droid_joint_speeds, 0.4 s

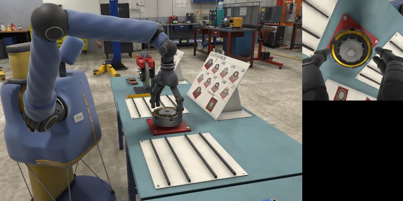R joints 149 23 -125 105 -72 50 12, 673 -111 928, -2 0 -100, -87 50 2, 131, tips 0 -78 177, 15 76 178, -15 76 178. Torso joints 275. Base. Camera 960 -1171 1340, -31 90 -32, 95 32 -3

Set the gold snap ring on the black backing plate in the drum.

[0.03, 0.00, -0.01, -0.01, -0.02, -0.02, -0.02, 0.22, 0.000, -0.003, -0.001, 0.000, -0.030, 0.000, 0.000, -0.031, 0.000, 0.000, 0.000, 0.000, 0.000]
